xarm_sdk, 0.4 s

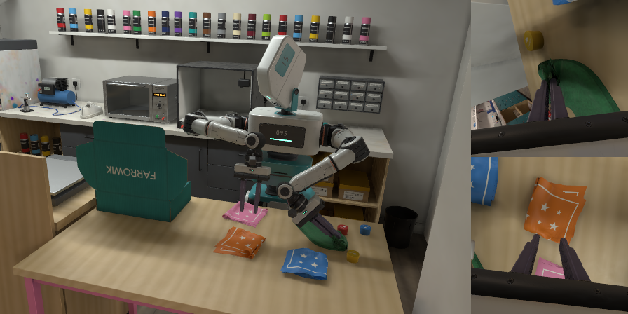R 499 -52 112, 21 0 -98, 1 -100 0, 41. L 455 276 33, 0 80 -60, 0 -60 -80, 5. Base. Camera 1767 224 747, -92 -24 -32, -27 96 4
right.set_servo_cartesian([499.3, -52.3, 111.8, -179.9, -12.3, 0.5])
right.set_gripper_position(273)
left.set_servo_cartesian([454.6, 276.4, 33.0, -127.1, 0.1, 0.0])
left.set_gripper_position(33)
base.move(0.0, 0.0, 0.0)

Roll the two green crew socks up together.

right.set_servo_cartesian([499.5, -52.1, 111.7, -179.9, -12.3, 0.5])
left.set_servo_cartesian([454.6, 279.7, 36.6, -127.0, 0.1, 0.0])
left.set_gripper_position(146)
base.move(0.1, 0.0, 0.0)
